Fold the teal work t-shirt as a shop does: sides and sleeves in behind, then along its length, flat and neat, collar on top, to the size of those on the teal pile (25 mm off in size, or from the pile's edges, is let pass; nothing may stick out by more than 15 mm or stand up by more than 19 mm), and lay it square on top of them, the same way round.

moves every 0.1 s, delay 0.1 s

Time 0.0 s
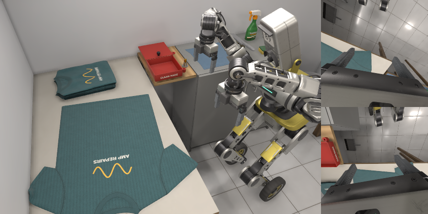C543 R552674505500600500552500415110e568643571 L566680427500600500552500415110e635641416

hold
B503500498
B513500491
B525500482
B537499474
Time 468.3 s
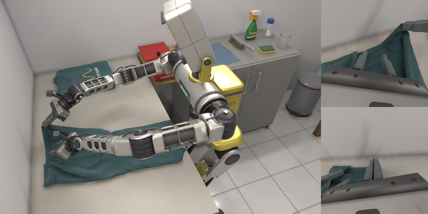C543 R364717452428556458450501587002e457699523 L381729428422556529534500594041e485671384

R501499483500498501500 L503500484500497500500 B499500484
R500501483500497500500 L502500484500497500500 B500500487
R501500484500497500500 L503499485500498500500 B500500492
R501500485 L503500487500498500500
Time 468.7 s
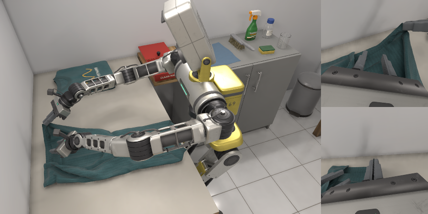C543 R364717453428556458450500587002e458698521 L381729428422556529535500594041e483671382

R501500487500499500500 L502500488500498500500
R500500491500499500500 L502500491500498500500
R500500495500499500500 L501500495
hold
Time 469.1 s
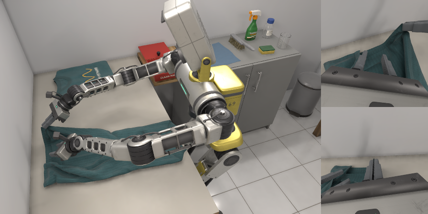C543 R364717448429556457448500586002e457698518 L381729423421556526532500595041e484671379

hold
R500500500
R500500499 L500500499e501496500
Le501496500
hold
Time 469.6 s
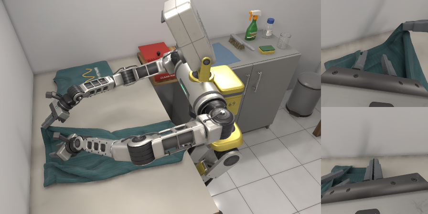C543 R365717448429556457448500586002e457698518 L381729423421556526532500595041e484670379

L500500500
hold
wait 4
L500502504500503499509
L499503508501506499528e497499507
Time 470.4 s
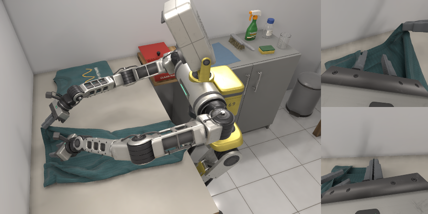C543 R365717448429556457448500586002e457698518 L382729423422556527533500595041e484670380

L498503510501508500500
L499506510500509500500
L499508511500509500500
L499512509501508499504
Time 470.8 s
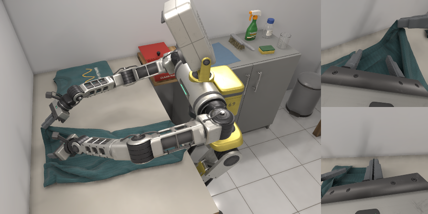C543 R365717448429556457448500586002e457698518 L381731428426557537544499590069e484677381

L499519506500506500500
L500522504500504500500
L500518503500502500500
L500512500500501500490
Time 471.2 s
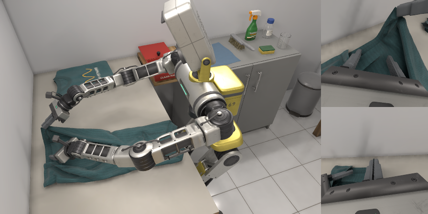C543 R365717448429556457448500586002e457698518 L381739430430557543551497586073e485688385

L499506498
L498501497500500500488
L498501497
L498501496500500500490
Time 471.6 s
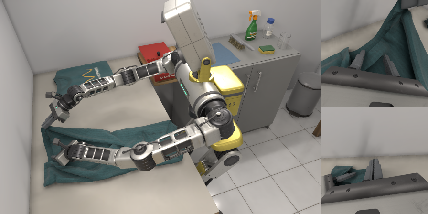C543 R365717448429556457448500586002e457698518 L380741429430557543551498586053e485690386

L497500495
L497500495500500500490
L497500494
L497500495500500500490
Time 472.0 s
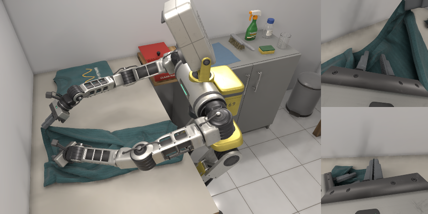C543 R365717448429556457448500586002e457698518 L379741427430557543551498586033e485691387

L496500495
L497500496500500500497
hold
hold
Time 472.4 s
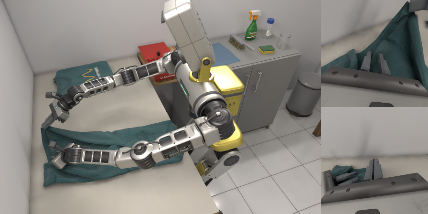C543 R365717448429556457448500586002e457698518 L378741425430557543551498586020e485691389

hold
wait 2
L499500500499500500503
hold
L499500500500500500497
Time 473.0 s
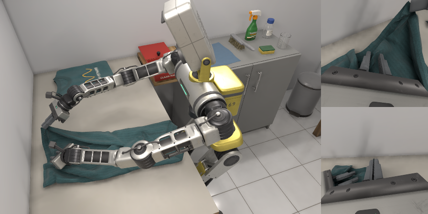C543 R365717448429556457448500586002e457698518 L378741425430557543551498586023e485691389

hold
hold
L500500500500500500509
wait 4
L500500499500500500490
L500499499500500500490
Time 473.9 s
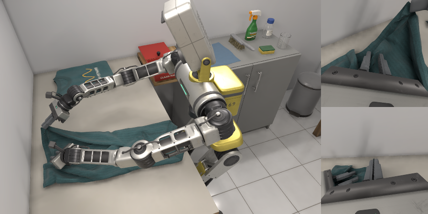C543 R365717448429556457448500586002e457698518 L377741425430557543551498586022e485691389

L499499498500500500490
L498500496500500500494
L498500497500500500495
L499500498
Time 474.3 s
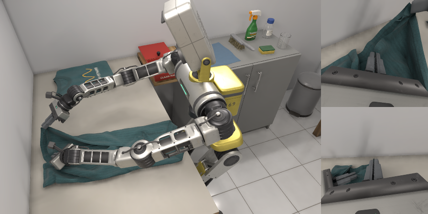C543 R365717448429556457448500586002e457698518 L377741424430557543551498586004e484691390

L499500499
hold
hold
hold
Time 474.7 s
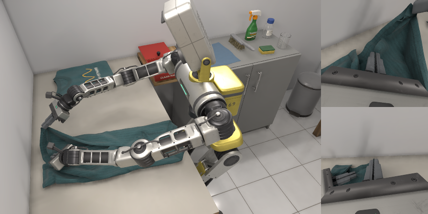C543 R365717448429556457448500586002e457698518 L377741424430557543551498586004e484691391

hold
L499499500500499501500
L498497499501497501500
L497495498501495502500
L495494497501494503500
